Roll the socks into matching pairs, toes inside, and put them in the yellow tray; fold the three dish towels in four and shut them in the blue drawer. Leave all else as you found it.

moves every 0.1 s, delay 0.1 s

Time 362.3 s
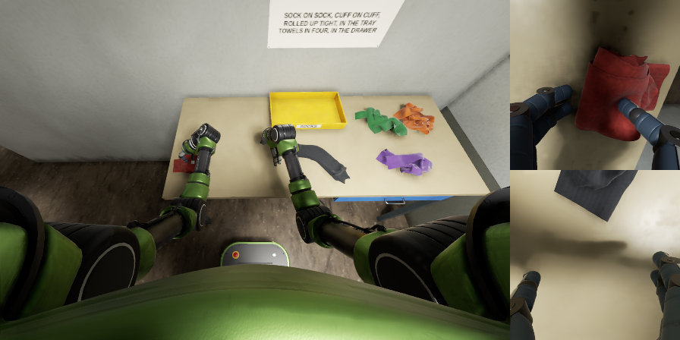C563 R518698375500600500551500414126t500425645i512574647m488574647e547648275 L420705366476597498403476492053t500536646i512465646m488466647e446646282 E500563

hold
L501501499
hold
hold
hold
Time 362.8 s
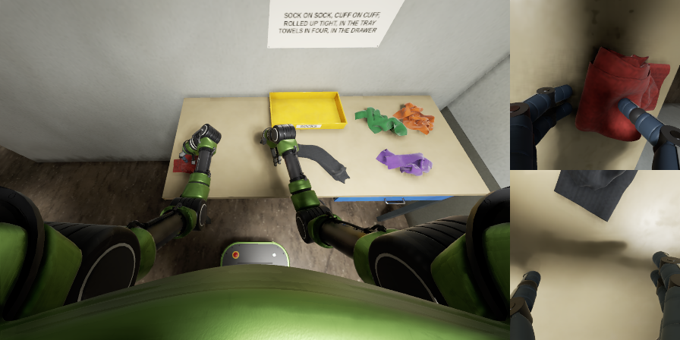C564 R522701375500600500551500414126t500425645i512574647m488574647e551651275 L425708367475597498404475492053t500536646i512465646m488466647e451648283 E500563

Li500501500m500501500
L499500499500500500500t500495500i500505500m500505500
L498500499499500502500
L497500498499500503500t500495500i500505500m500505500
L497501498499500504500t500495500i500505500m500505500
L497501498500500504500t500495500i500505500m500505500
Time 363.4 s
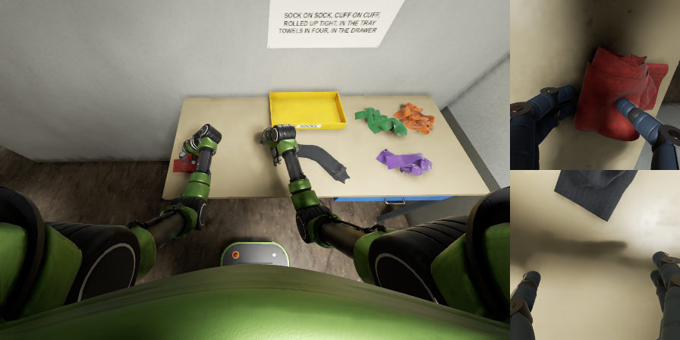C563 R517698375500600500551500414126t500425645i512574647m488574647e547648276 L420706366473596498404473492047t500534646i512470646m488470647e447645283 E500563

L497501499500500504500t500495500i500505500m500505500
L497500499500500504500t500495500i500505500m500505500
L497500499500500504500t500494500i500505500m500505500
L496501498500500504500i500505500m500505500
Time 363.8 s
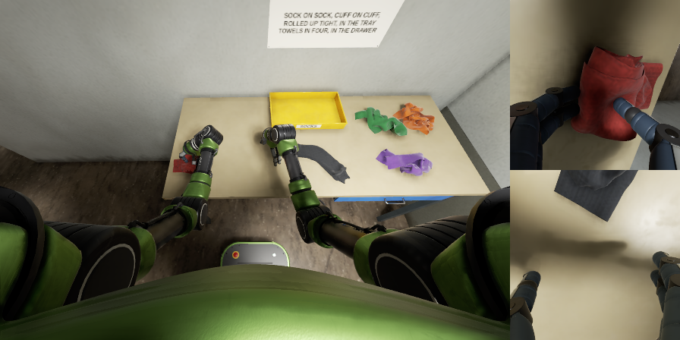C564 R522701375500600500551500414126t500425645i512574647m488574647e551651275 L424708367468595498405468493037t500530646i512475646m488475647e451648284 E500563

L496501498500500504500t500494500i500505500m500505500
L497501498499500504500t500494500i500505500m500505500
L497500499499500504500t500494500i500505500m500505500
L497500499499500504500t500494499i500505500m500505500
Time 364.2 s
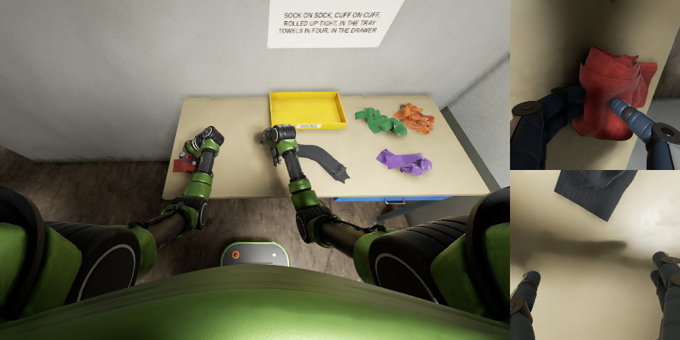C564 R522701375500600500551500414126t500425645i512574647m488574647e551651275 L423708366464593498407464493028t500525646i512481646m488480647e452648284 E500563

L497500499500500504500t500493499i500505500m500505500
L497501498500500504500i500505500m500505500
L497500498500500504500t500494500i500505500m500505500
L497500498500500504500t500499500i500505500m500506500
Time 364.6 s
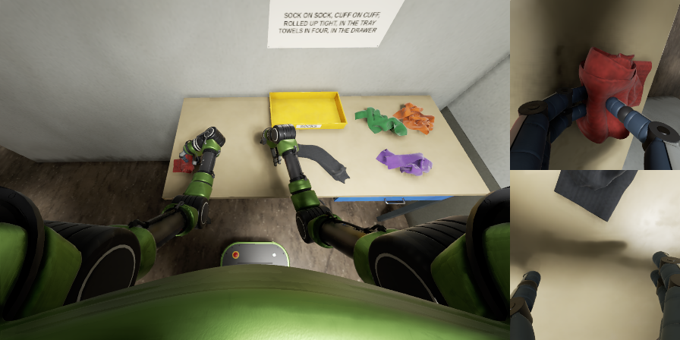C564 R522701375500600500551500414126t500425645i512574647m488574647e551651275 L422708366460591497409459493019t500521646i512485647m488485647e452647285 E500563

L497500498499500504500i500506500m500506500
Lt500500499i500506499m500507499
L498501499i500507499m500507499
Li500507499m500507499
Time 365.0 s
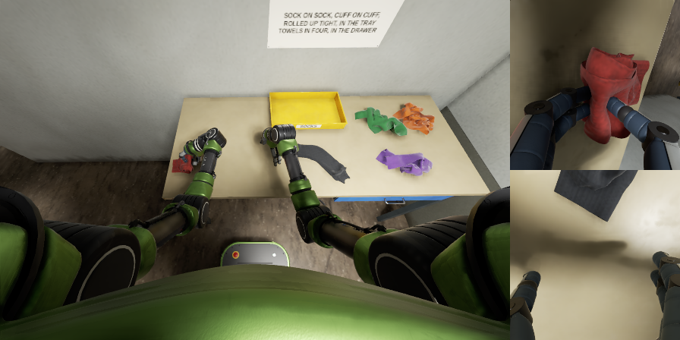C564 R522701375500600500551500414126t500425645i512574647m488574647e551651275 L421708366456590497411456494016t500522646i512489647m488490647e452647285 E500563

L499500499t500498499m500506499
Lt500498499i500506499m500507499
Lt500498499i500506499m500507499
Lt500498499i500504499m500503499
